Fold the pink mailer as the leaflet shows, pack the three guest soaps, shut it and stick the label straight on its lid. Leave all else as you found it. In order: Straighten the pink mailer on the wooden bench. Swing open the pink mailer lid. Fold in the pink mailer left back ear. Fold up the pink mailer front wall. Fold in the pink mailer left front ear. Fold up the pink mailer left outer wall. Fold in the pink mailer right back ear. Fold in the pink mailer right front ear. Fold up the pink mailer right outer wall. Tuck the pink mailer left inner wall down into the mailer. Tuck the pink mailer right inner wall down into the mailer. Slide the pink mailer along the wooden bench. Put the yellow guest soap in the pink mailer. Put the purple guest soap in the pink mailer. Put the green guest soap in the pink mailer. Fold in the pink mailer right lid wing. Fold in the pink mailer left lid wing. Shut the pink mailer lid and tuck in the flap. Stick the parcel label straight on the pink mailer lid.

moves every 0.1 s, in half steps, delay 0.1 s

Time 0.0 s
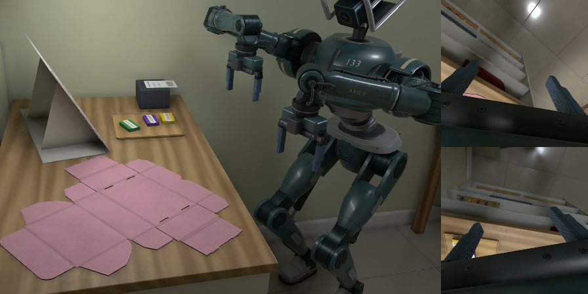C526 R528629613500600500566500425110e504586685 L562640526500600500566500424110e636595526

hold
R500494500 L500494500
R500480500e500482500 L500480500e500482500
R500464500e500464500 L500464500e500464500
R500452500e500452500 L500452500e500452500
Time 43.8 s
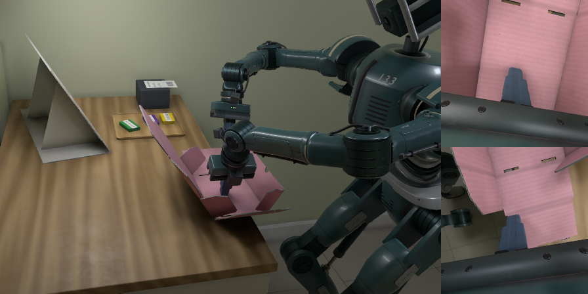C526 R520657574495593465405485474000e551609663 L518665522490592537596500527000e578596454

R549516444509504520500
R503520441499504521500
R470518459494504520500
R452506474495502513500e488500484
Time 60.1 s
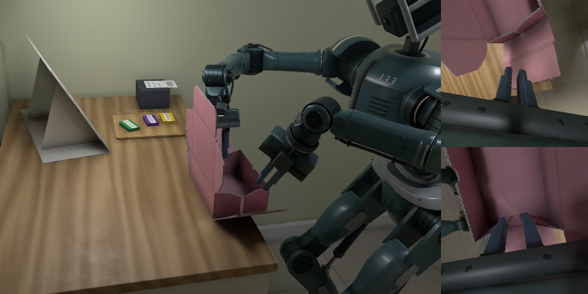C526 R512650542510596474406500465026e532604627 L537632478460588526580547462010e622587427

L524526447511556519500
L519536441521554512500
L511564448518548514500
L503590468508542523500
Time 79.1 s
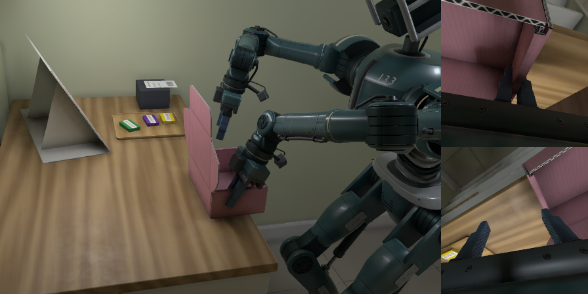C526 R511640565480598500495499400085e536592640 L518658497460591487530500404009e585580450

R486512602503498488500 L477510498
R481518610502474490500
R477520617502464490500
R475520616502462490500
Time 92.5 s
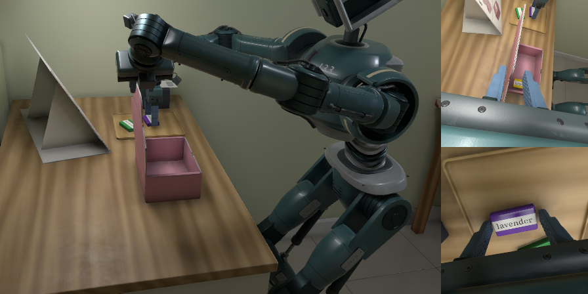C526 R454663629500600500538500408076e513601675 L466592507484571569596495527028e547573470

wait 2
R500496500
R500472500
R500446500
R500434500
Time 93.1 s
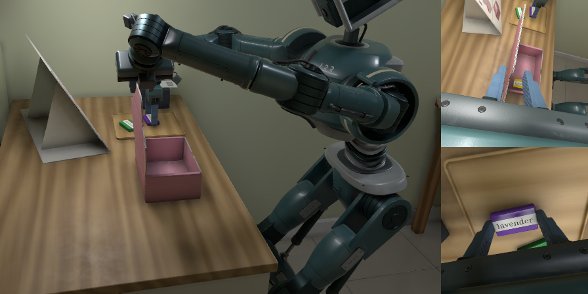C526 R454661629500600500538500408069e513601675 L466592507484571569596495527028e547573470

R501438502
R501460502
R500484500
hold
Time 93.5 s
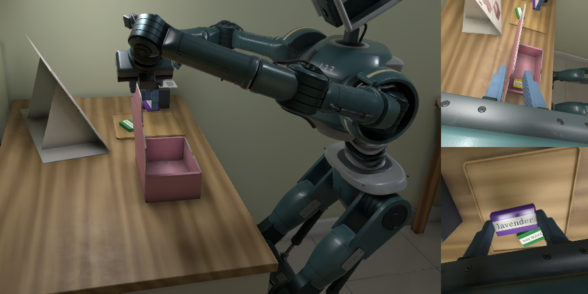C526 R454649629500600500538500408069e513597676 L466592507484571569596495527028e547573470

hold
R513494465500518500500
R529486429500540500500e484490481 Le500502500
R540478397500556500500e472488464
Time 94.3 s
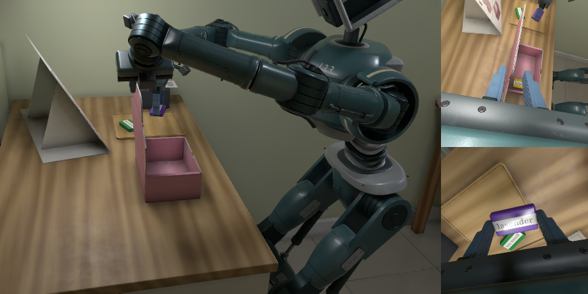C526 R463643603500600501490501400069e506595666 L466592507484571569596495527028e547573470

R542484372498570501500
R537490370500570500500
R534496369499568498500
R530500367498566501500
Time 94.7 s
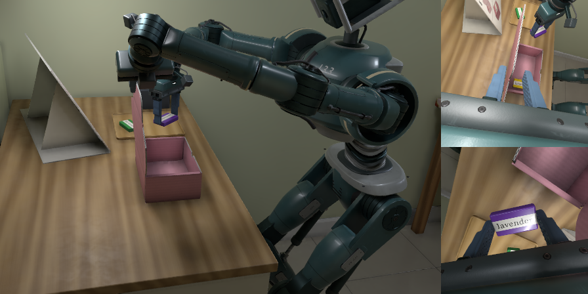C526 R472640576500600501443500418069e498592647 L466592507484571569596495527028e547573470

R529502367498566501500
R528504370498566501500
R523510379498562501500
R506534413498542501500
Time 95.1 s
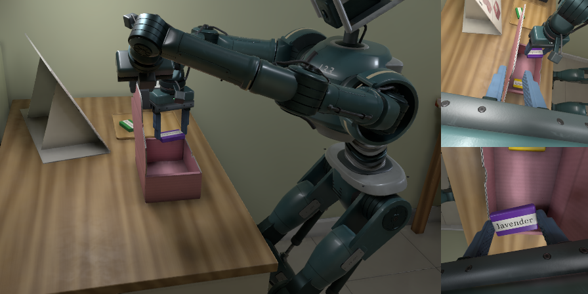C526 R479640549500600501412501453069e495591622 L466592507484571568596495527028e547573470

R488560450498522501500
R484574481500510500500
R491574495
R496568502
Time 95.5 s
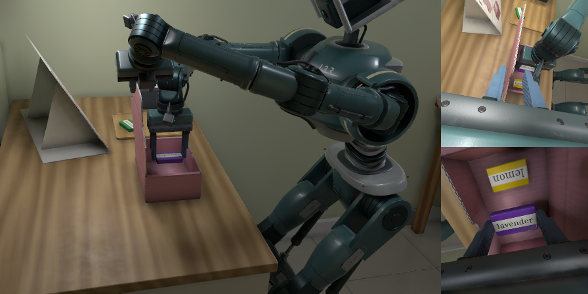C526 R479649536500600500404500472069e497596609 L466592507484571568596495527028e547573470

R499562503498500501510
R500538500498500501509
R500514500
hold
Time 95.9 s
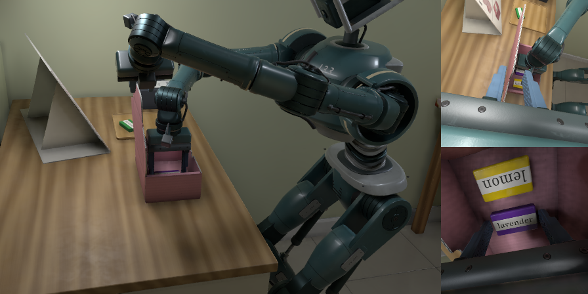C526 R479663536500600500404500473078e497602609 L466592507484571569596495527028e547573470

R498496501
R500470500
R501438502
R506414508
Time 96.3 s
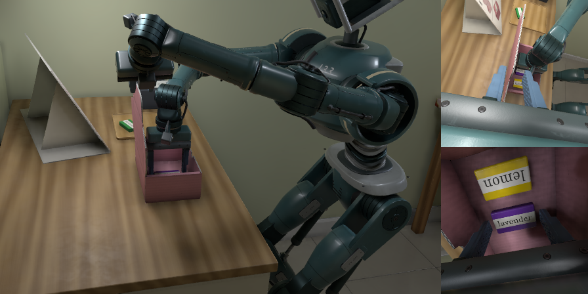C526 R478661536500600500404500473078e497601609 L466592507484571569596495527028e547573470

R508406521500502500507
R506420555502512499500
R498444591502524499500
R486472617500536500500
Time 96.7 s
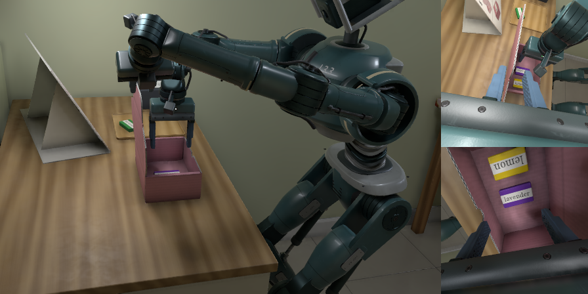C526 R479642544500600500402500478085e496593615 L466592507484571569596495527028e547573470

R476492628500546500500
R470502633499550498500
R464504631501550497500
R453506626502552499500e527502600
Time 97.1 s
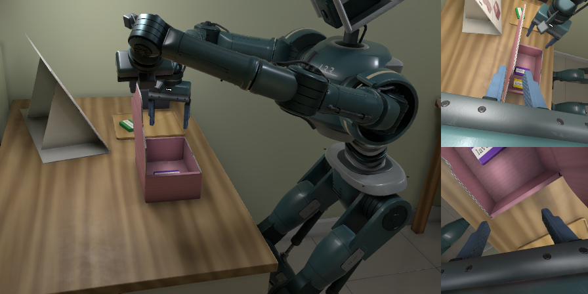C526 R474640570500600499401500510085e496592640 L466592507484571569596495527028e547573470

R441512618502552499500e526502579
R423518609500552500500e523502560
R410522600500552500500e513510533
R402522592500552500500e508508516
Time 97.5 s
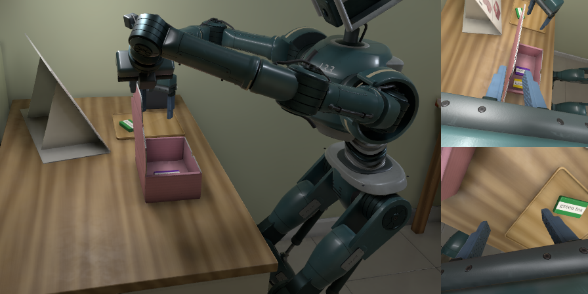C526 R460642595500600499412500547085e502592657 L466592507484571569596495527028e547573470

R402524588500550500500e496510497
R412522576501544502500
R429518560501536502500
R458510533501520502500
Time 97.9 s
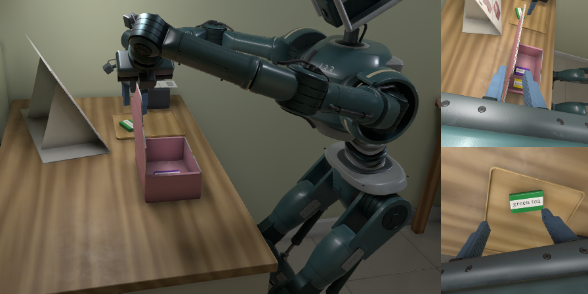C526 R441647612501600499433501574085e502595658 L466592507484571569596495527028e547573470

hold
R497500499
hold
R499504498
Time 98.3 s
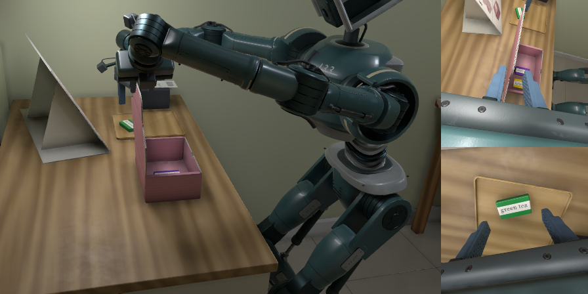C526 R438648615500600500437500578085e501595656 L466592507484571569596495527028e547573470

R500530500
R500558500
R501570502
R500564500
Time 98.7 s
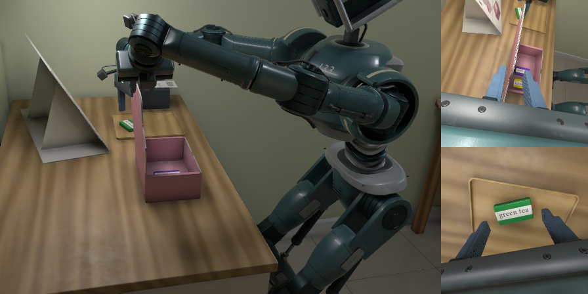C526 R438656615500600500437500578085e501598656 L466592507484571569596495527028e547573470

R500540500
hold
hold
R500498500500500500479
hold
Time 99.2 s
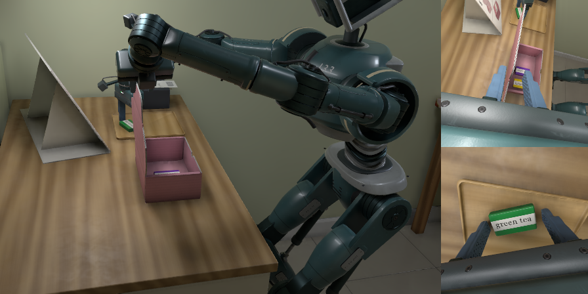C526 R438663615500600500437500578085e501601656 L466592507484571569596495527028e547573470

hold
hold
hold
hold
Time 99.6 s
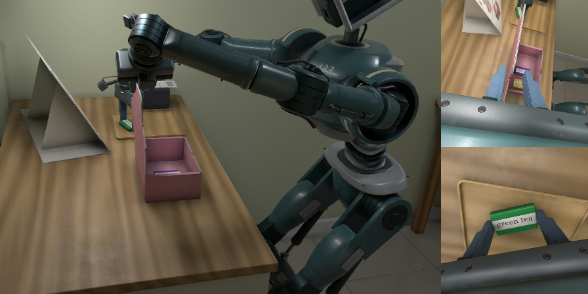C526 R438663615500600500437500578069e501601656 L466592507484571569596495527028e547573470

R500496500
R500472500
R500448500
R502434499
R502438499
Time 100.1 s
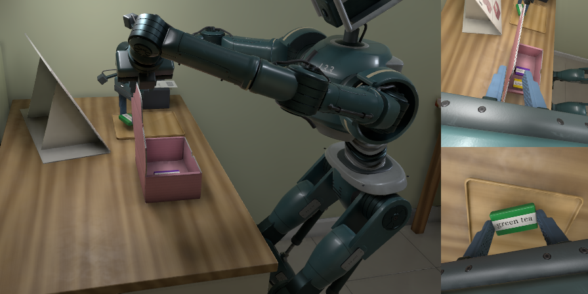C526 R438656615500600500437500577069e501599656 L466592507484571569596495527028e547573470

R500458500
hold
hold
hold
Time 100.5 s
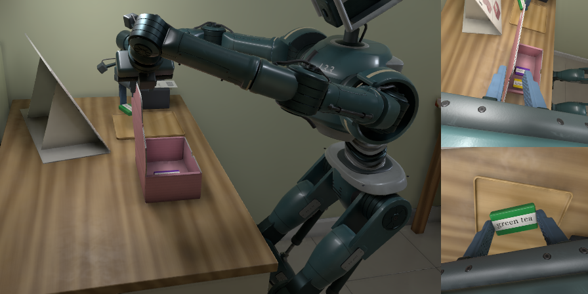C526 R438649615500600500437500578069e501596657 L466592507484571569596495527028e547573470

R527494477500488500500
R555486452500472500500
R578476430500460500500
R589474421500454500500
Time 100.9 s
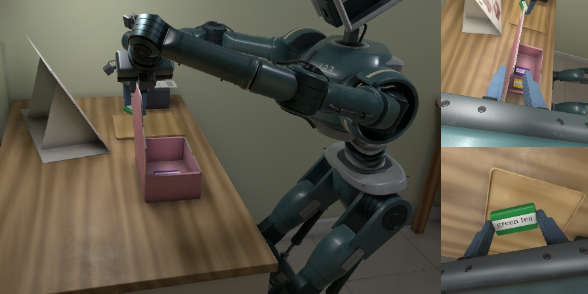C526 R443647610500600500430500571069e502595658 L466592507484571569596495527028e547573470

R594474414500450500500e496484491
R595476409501448497500e493480481
R583480399501446497500e482488457
R570486390499442498500e476492434
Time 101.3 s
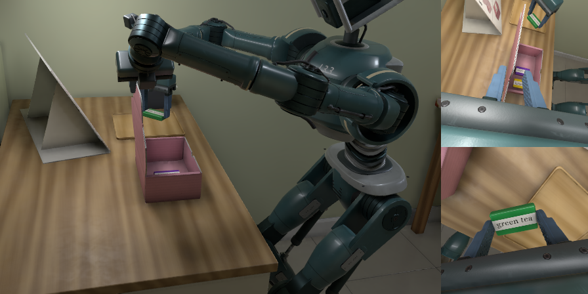C526 R464642590500600500408499538069e502592657 L466592507484571569596495527028e547573470

R554492380500438500500
R539500376500438500500
R525502374500440500500
R519514385500444500500
